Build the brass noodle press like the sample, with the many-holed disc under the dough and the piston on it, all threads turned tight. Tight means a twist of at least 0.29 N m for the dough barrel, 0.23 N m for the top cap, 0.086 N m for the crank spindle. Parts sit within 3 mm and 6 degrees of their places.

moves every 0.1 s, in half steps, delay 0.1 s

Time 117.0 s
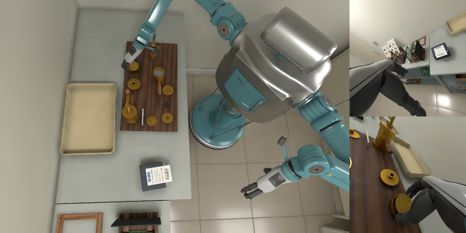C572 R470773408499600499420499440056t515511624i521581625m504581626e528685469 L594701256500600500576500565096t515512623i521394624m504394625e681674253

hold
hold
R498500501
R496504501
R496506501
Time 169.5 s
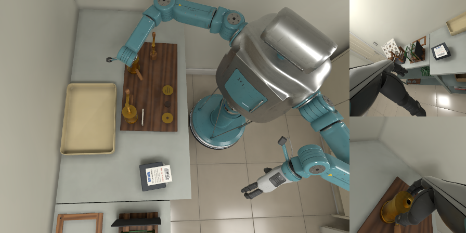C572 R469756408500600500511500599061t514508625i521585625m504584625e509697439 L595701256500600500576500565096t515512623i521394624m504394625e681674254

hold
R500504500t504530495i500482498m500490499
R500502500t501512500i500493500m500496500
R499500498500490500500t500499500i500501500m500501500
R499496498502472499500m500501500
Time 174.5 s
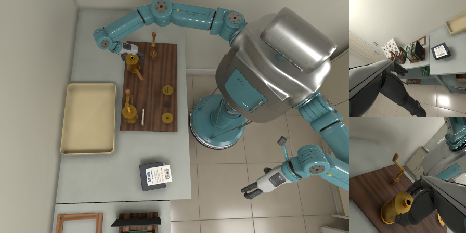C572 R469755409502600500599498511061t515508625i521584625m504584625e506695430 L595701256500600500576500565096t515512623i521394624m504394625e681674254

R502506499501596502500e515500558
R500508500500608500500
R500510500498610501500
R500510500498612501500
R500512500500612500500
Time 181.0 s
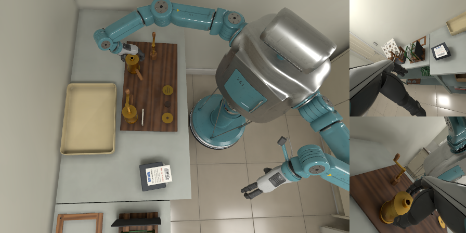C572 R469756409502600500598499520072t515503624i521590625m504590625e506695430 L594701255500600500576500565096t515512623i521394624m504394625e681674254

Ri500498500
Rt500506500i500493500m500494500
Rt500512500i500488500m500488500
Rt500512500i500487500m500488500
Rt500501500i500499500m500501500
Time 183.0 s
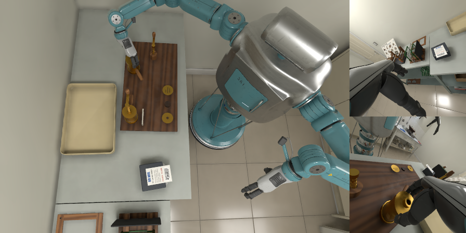C572 R470756408500600499546499411061t515508624i522584625m504584625e517694456 L595701256500600500576500565096t515512623i521394624m504394625e681674254

R501520502500608500500
R499520502499600498500
R501520502499586498500e540494538
R501520502500576500500e530496527
R501522502500570500500e522498519
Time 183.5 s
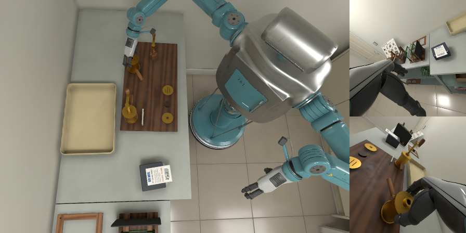C572 R470757408499600499454499411061t515508625i522583625m504584625e532691473 L595701255500600500576500566096t515512623i521394624m504394625e681674254

R501522502499566498500e511498509
R501522502501564498500e503500503
R501522502501564498500
R499520502501566498500
R499520504499566498500
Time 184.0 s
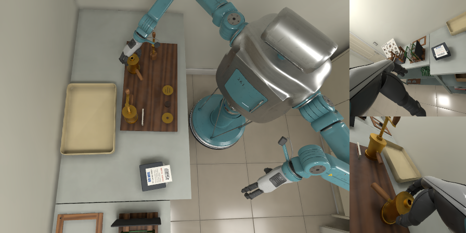C572 R470757407498600499416498445061t511508624i523583625m505584625e535691476 L595701255500600500576500565096t515512623i521394624m504394625e681674254

R497518505499566498500t507538493
R497518505501566498500
R500518506501550498500
R502518506501526498500t512538493
hold
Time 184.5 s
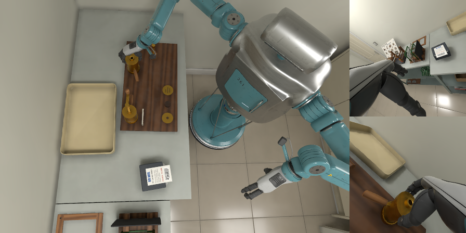C572 R469758407498600499400498496060t506508624i523582625m505585625e530692472 L595701255500600500576500566096t515512623i521394624m504394625e681674254

hold
hold
R502510508501500498500t509525498i498484499m499491499
R502506508501496498500t502506500i499496500m500498500
R502502506501496498500t499499500i500501500m500501500
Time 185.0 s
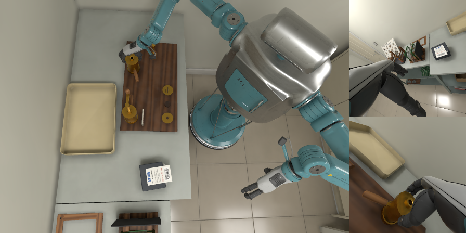C572 R469757407498600499400498496061t506508624i524583625m505585625e530692471 L595701255500600500576500565096t515512623i521394624m504394625e681674254

R502498506t499499500i500501500
R501484504501500498500t499498500i500501500m500501500
R504466505500498500500t499498500i499501500m500502500
R516448512498494501500t502494500i499505500m500507500
R529440523498492499500t505496500i498505500
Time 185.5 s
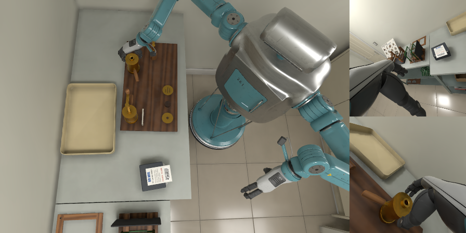C572 R470753408498600499400498492067t506505624i524587626m505589625e531691473 L594701256500600500576500565096t515512623i521394624m504394625e681674254

R549450540498492499500t507498501i498504500m499502500e565496546
R565466554498492499500t506500501i498501500m499498500e589498556
R578484563496490499500e607496555
R581498564496490499500t502501500e618492550
R573510558498492499500e610492537
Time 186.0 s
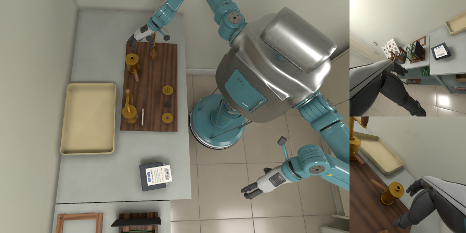C572 R485743421499600496401498484074t514502625i521591626m504591626e550690484 L594700256500600500576500565096t515512623i521394624m504394625e681674254

R560518549497492497500e591494520
R538524533499492498500t501500500
R522524519499494498500
R509516508
hold
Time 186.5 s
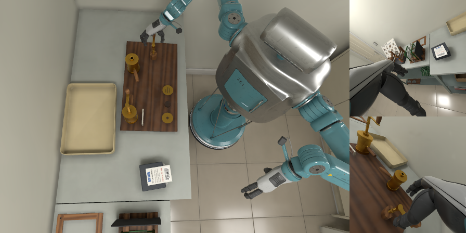C572 R497747429500600495403499478073t515503625i521591626m504591626e570688490 L595701256500600500576500566096t515512623i521394624m504394625e681674254

R500502500500500500500
hold
hold
hold
R499502498498500501500t500505500i500495500m500495500
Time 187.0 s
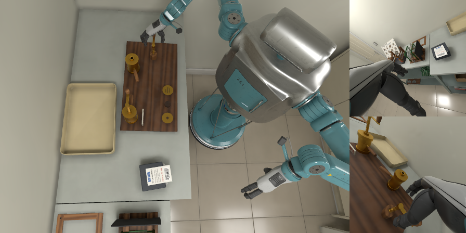C572 R497748430500600495403499478073t515503625i521591626m504591626e571688490 L594701256500600500576500565096t515512623i521394624m504394625e681674254

R499508498t500510500i500490500m500489500
R500514500498500501500t500511500i500489500m500488500
R500518500498500501500t500511500i500489500m500488500
R500520500t500510500i500489500m500495500
R498522501t500508500i500495500m500494500
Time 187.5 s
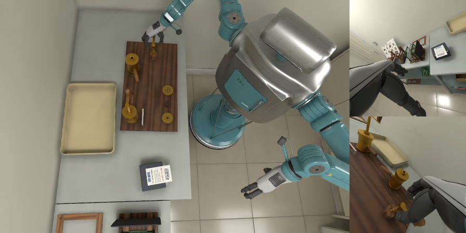C572 R497751430500600493403498478047t515515625i521578626m504577626e571689490 L594701256500600500576500565096t515512623i521394624m504394625e681674254

R500522500t500502500i500496500m500496500
R500518500m500499500
R500512500t500505499i500494499m500498499
R500508500t500502500i500499500m500499500
R500504500t500504499i500498499m500498499
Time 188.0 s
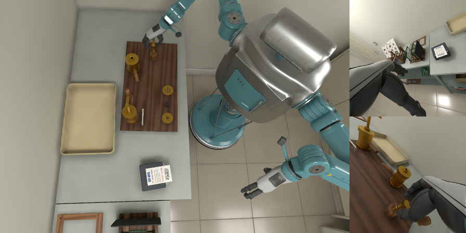C572 R497756430500600493403498478034t515522624i521570625m504573625e570690490 L594701256500600500576500565096t515512623i521394624m504394625e681674254

Rt500499500i500502500m500499500
hold
hold
Rt500505500i500495500m500495500
Rt500511500i500489500m500490500
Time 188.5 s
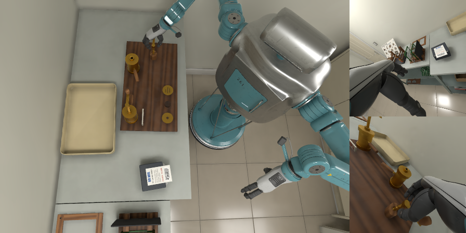C572 R497756430500600493403498478034t515522624i521571625m504571625e570690490 L594701256500600500576500565096t515512623i521394624m504394625e681674254

Rt500511500i500489500m500488500
Rt500510500m500493500
Rt500503499i500498499m500499499
Rt501509497i500495498m500498498
Rt501515494i499491496m500495497
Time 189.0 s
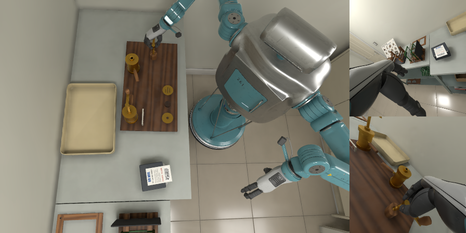C572 R497756430500600493403498478013t515533624i521560625m504561625e570690490 L594701256500600500576500565096t515512623i521394624m504394625e681674254

Rt501512496i499492497m500495498
R500498500t500508498i499494499m500496499
R500494500i500494499
R501484502
R499474502t500510497i500493498m501495499
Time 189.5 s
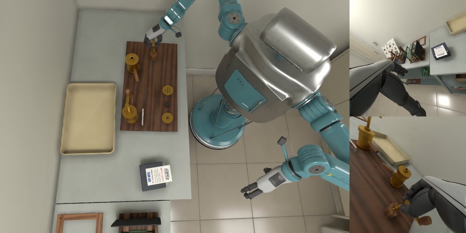C572 R497756430500600493403498478010t515534624i521558625m504561625e570690490 L594701256500600500576500565096t515512623i521394624m504394625e681674254

R501462502e511494501
R501450502t501511497m501494498e513492502
R494448500500496500500t501513495i499493497m500493497e507490502
R484456494500490500500t501515495i499492497
R468462488504480501500t501516495m500492497
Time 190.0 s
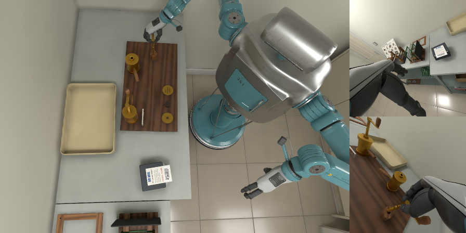C572 R496746430500600493403498477009t515535624i521557625m504560625e572688490 L594700256500600500576500565096t515512623i521394624m504394625e681674254

R453456480509470502500t501515495m501491496
R440448473514466504500i500493498
R435444469516464506500
R437446470517464508500
R445452474515464508500e438510478
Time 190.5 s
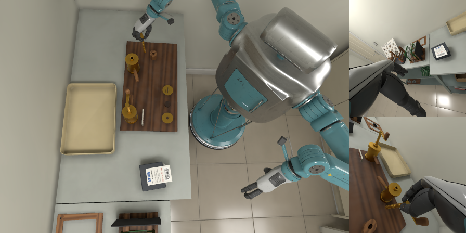C572 R482732424498600503413499450007t516536624i522555624m504561626e558685487 L594701256500600500576500565096t515512623i521394624m504394625e681674254

R457462481510468507500i499493497m501489495
R469472486505476505500
R483484492503484503500
R493492498
hold
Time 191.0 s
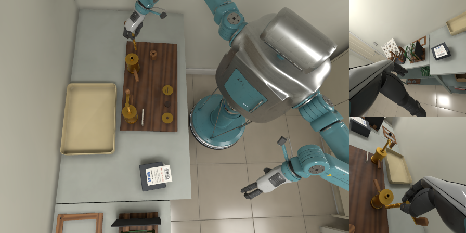C572 R473725421492599509427500432006t516536624i521555624m504561626e546687483 L594701256500600500576500565096t515512623i521394624m504394625e681674254

hold
hold
hold
R499500490502500501500
R496502480
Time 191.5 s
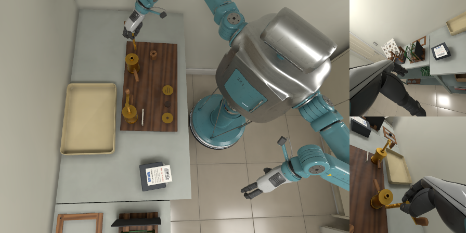C572 R473725421491599509427500432006t516536624i521555624m504561626e546687482 L594701256500600500576500565096t515512623i521394624m504394625e681674254

R493504469505500505500
R493504460508500506500
R491502455510500505500
R492502457510500505500t500515495i499495498
R494502464507500504500
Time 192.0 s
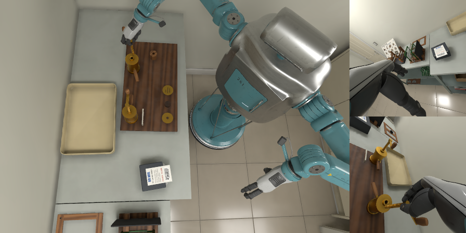C572 R471726412488598515427501432006t516536624i521555624m504561626e539687479 L594701256500600500576500565096t515512623i521394624m504394625e681674254

R495504474505500503500
R496504487
R499506496
R502510499
R502510499
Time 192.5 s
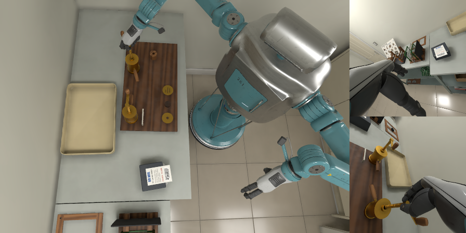C572 R470727407486597518427502432007t515536624i521555624m504561626e534688475 L594701256500600500576500565096t515512623i521394624m504394625e681674254

R500508500500506500500
R498502501501514502500
R498502499500524500500
R496502499500530500500
R496502499500534500500t501514495i499496499m500489495
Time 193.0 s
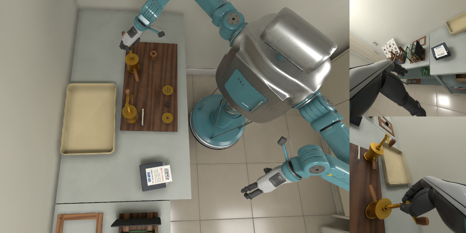C572 R470728407488597519419502441007t515536624i521555624m504561626e533688474 L595701256500600500576500565096t515512623i521394624m504394625e681674254

R496502499502534499500
R496502499502534499500
R496502501500534500500
R496502501500534500500
R498502501500534500500
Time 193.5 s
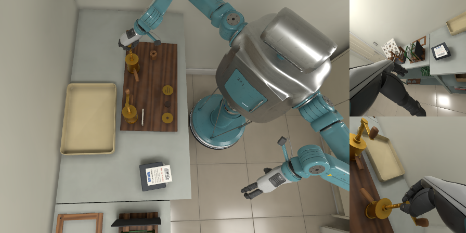C572 R470728407495597522405502469007t515536624i521555624m503560626e528689470 L595701255500600500576500565096t515512623i521394624m504394625e681674254

R496502501500534500500t500513496i500496499
R496502501502532499500
R498502501502526499500t500512496
R498502501500520500500i500497499
R499502502500512500500t500511496i500498499
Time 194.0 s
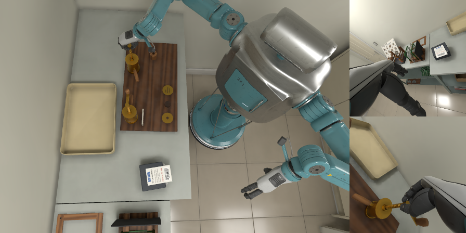C572 R469728407501597523400502495007t515536624i521555625m503560626e523691464 L594701255500600500576500565096t515512623i521394624m504394625e681674254

hold
hold
hold
R500498500t500506499i500499500m501495498
R500494500t499500500i500499500m500499500
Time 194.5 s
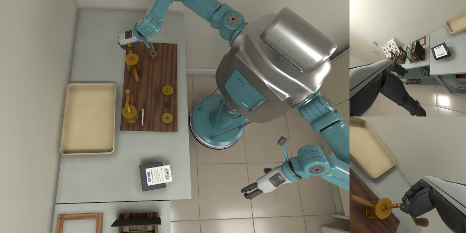C572 R469728407502597523400502499007t516536624i522555624m503560626e522691463 L594701255500600500576500565096t515512623i521394624m504394625e681674254

R501482502t500499500i500501500m500501500
R499472502500498500500t500499500i500502500m500501500
R493466506494486500500t500498499i500503499m500502499
R485470513487474498500t500497500i500503500m500503500
R468482528485470498500t500494500i500508500m500506499
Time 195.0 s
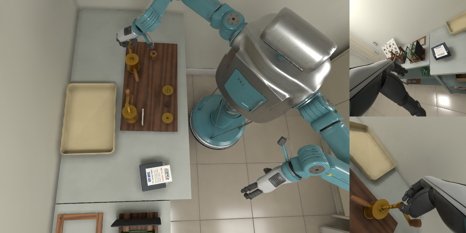C572 R468723408501598520400503492012t516533624i522558624m503562626e522690464 L594701255500600500576500565096t515512623i521394624m504394625e681674254

R455494540483468499500i500508501
R455500552482468497500m501503500
R465502560482468497500t500498500
R485502556483468499500i499501500e543496535
R500502544485470500500m500499500e540500530
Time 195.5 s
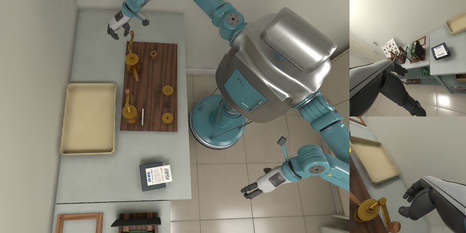C572 R459721419501600506407503464024t516528624i522566625m504568626e532687473 L594701256500600500576500565096t515512623i521394624m504394625e681674254

R505500524490480501500e524504518
Re508504506
hold
hold
hold
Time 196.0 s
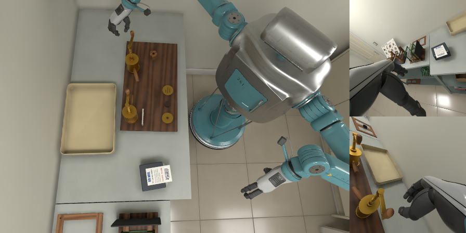C572 R460722423500600500412500453024t516527624i521566625m504567625e537688477 L594701256500600500576500565096t515512623i521394624m504394625e681674254

R512500507500490500500t500504500i500496500m500495500
R525500516500480500500
R545500518500484500500i500496500m500495500
R563500515t499503500i500496500m500495500
R583500499t499503500i500496500m500495500
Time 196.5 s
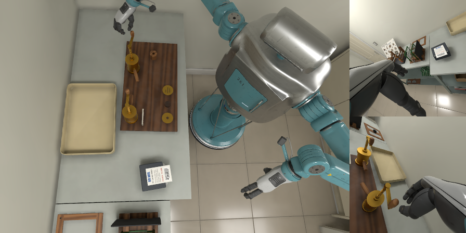C572 R464722425500600500416500445016t516531624i521563625m504562625e542688480 L594701256500600500576500565096t515512623i521394624m504394625e681674254

R593500478t500503500i500496500m500494499
R589502448t500503500i500501500m500494500
R572502423t500503500i500502500m500495500
R541502403t500503500m500495500
R514502394t500504500
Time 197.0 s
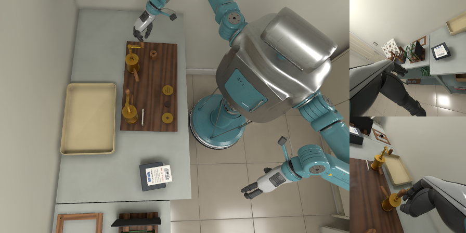C572 R487722414499600500416500445006t515535624i521561625m504553625e552686485 L595701256500600500576500565096t515512623i521394624m504394625e681674254

R479502396t500504500
R450502406t500504500
R423502428t500504500
R406502454t500504500
R397502488t500502500i500498500m500499500
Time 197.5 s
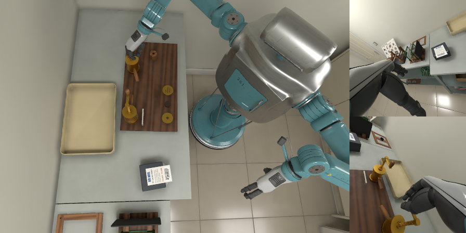C572 R476722391501600500416500445000t515541624i521561625m504550625e529688471 L594701255500600500576500565096t515512623i521394624m504394625e681674254

R395502519t500505498i500495499m500498499
R407500552t501509496i500492498m500497498
R424500578
R453500599t500503499i500498499m500499499
R481502607t499499500i500501500m500500501
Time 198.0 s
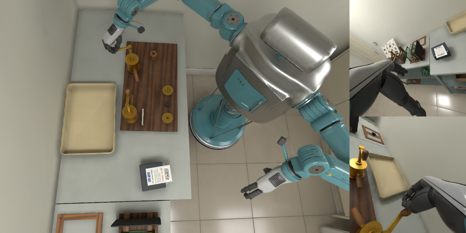C572 R453723401501600500417500445000t516546622i521556624m504549624e523690464 L594701255500600500576500565096t515512623i521394624m504394625e681674254

R516500606
R546502595t499499500e572488563
R575502574m500500499
R593502550
R602502517
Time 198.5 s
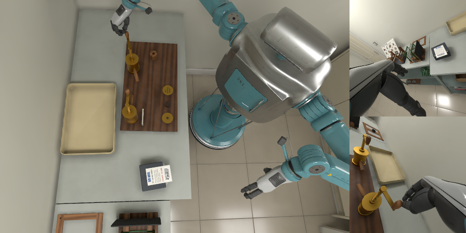C572 R463723425499600500416499445000t516544623i521558624m504549625e539687478 L594701256500600500576500565096t515512623i521394624m504394625e681674254

R604500485
R595500452t500504499i500497499m501498499
R577502428t500507498i500495499m501497499
R548502407t500503499i500497499m500498499
R520502396t499499500i500501500m500500501
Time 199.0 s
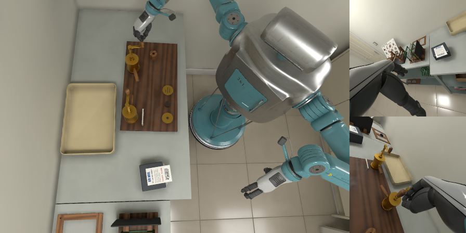C572 R486723416499600500416500445000t516546623i521556624m505549624e553684485 L595701256500600500576500565096t515512623i521394624m504394625e681674254

R487502396i500501500
R458502404
R428502423m500500499
R409502445m500500499
R398502479
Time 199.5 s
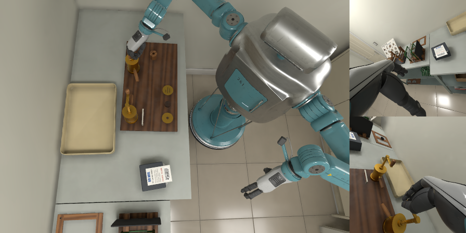C572 R477724392500600500416500445000t516544623i521557624m504549625e531688472 L594701255500600500576500565096t515512623i521394624m504394625e681674254

R395500511
R403500546
R418502571
R445502593
R476500605
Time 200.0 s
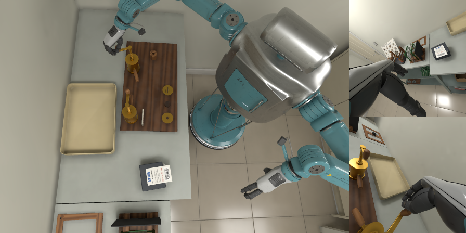C572 R454724400501600500417500445000t516544623i521557624m504550624e523691464 L594701256500600500576500565096t515512623i521394624m504394625e681674254

R510500607
R539500599e569482561
R568502578
R589502556
R603502525
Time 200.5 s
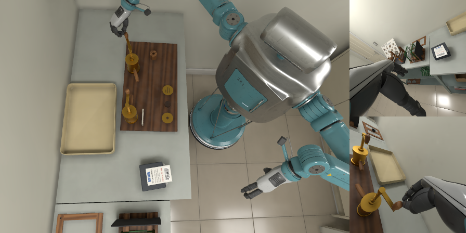C572 R462724424499600500416499445000t516544623i521557624m504550624e538686478 L594701256500600500576500565096t515512623i521394624m504394625e681674254

R605500495
R597502460t500501500i500498500m500497500
R581502433t500505498i500496499m500498499
R556502411t500507498i500495499m500498499e471504487
R529502398m500498499e434514471
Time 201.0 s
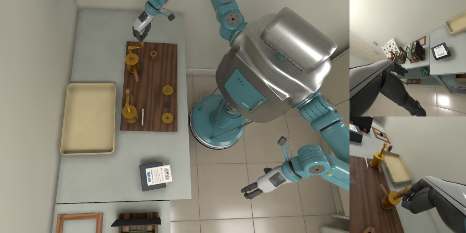C572 R484725419499600500416499445000t516545623i521557625m504549625e554682485 L595701256500600500576500565096t515512623i521394624m504394625e681674254

R493502394e406522456
R463502400t500505498
R435502419t500502499i499499499m500499499
R414502439t499499500i499501500m500501500
R401502472
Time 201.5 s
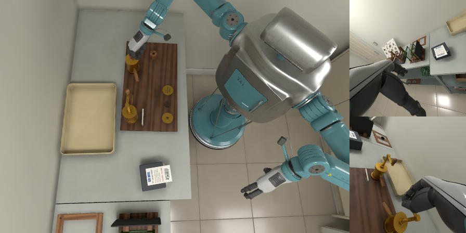C572 R478725393500600500416500445000t516545623i521556625m504549624e532687473 L594701255500600500576500565096t515512623i521394624m504394625e681674254

R394500501
R400500537
R414502564
R440502590
R467500603
